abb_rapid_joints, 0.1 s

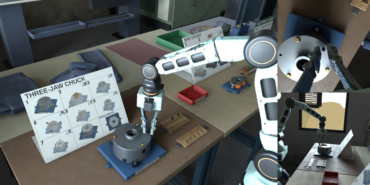R joints 9 18 18 103 -6 61 -102, 485 55 128, -1 1 -100, -92 -40 0, 18. Torso joints 323. Camera 69 690 805, 50 -67 -55, -79 -61 3
MoveAbsJ [8.6,17.9,18.4,102.7,-6.0,60.7,-101.6], vmax, fine, tool0;
g_MoveTo 18.0;
Set_torso [323.4];

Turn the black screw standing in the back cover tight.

MoveAbsJ [11.2,17.9,21.3,103.0,-6.7,60.3,-118.0], vmax, fine, tool0;
g_MoveTo 0.1;
